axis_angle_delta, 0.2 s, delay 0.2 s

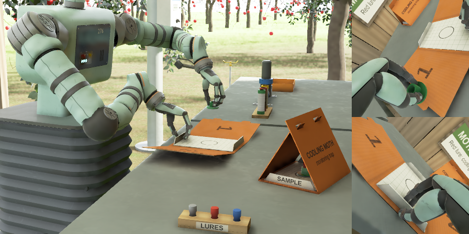R 368 58 18, 23 2 -97, 97 6 23, 14, tips 12 26 105, 18 53 106, 3 53 106. L 393 258 88, 0 0 -100, -93 38 0, 15, tips 12 -26 104, 17 -53 106, 3 -54 105. Base. Camera 989 -1391 409, -39 90 -21, 91 40 0

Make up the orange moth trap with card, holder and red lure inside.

right position: 0.0 -0.1 1.1; gripper: 1.4; thumb: 0.0 0.0 0.0; index: 0.0 0.0 0.0; middle: 0.0 0.0 0.0
left position: 0.0 0.0 0.0; gripper: 0.0; thumb: 0.0 -0.2 -0.1; index: 0.0 0.2 -0.1; middle: 0.0 0.1 -0.1
base: 0.0 0.0 0.0
